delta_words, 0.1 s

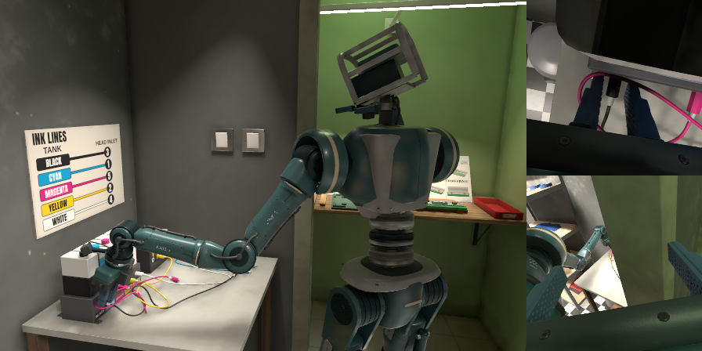R 323 6 1389, -89 14 -44, -45 0 90, 110. L -426 516 903, -35 94 6, 21 1 98, 24. Base. Camera 570, 0 18 98, 100 -1 0

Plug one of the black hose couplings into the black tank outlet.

R right 0 L right 0 open 1 B500500500
